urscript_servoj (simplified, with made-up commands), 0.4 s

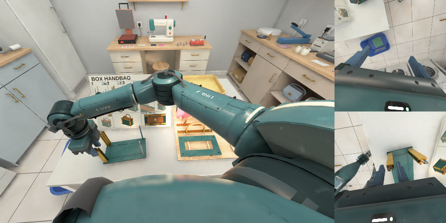R joints 81 -4 -96 72 -97 82 7, 441 100 128, 0 1 -100, 94 -34 0, 32. L joints 130 55 -111 80 -70 105 -119, 475 377 426, 0 0 -100, -61 79 0, 110. Torso joints 475. Base. Head -29 46. Camera 100 -39 584, 61 -34 -72, -49 -87 0
right: servoj([1.4157, -0.0755, -1.6793, 1.2503, -1.6901, 1.4238, 0.1227])
right: rq_move(182)
left: servoj([2.2630, 0.9619, -1.9457, 1.3908, -1.2279, 1.8370, -2.0790])
left: rq_move(0)
set_torso([0.475])
set_base([0.000, 0.000, 0.0000])
set_head([-0.5096, 0.8013])

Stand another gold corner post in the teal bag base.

right: servoj([1.4809, -0.0022, -1.6353, 1.3572, -1.6487, 1.4800, 0.1551])
right: rq_move(172)
left: servoj([2.2630, 0.9610, -1.9456, 1.3908, -1.2277, 1.8371, -2.0782])
set_head([-0.5078, 0.8010])
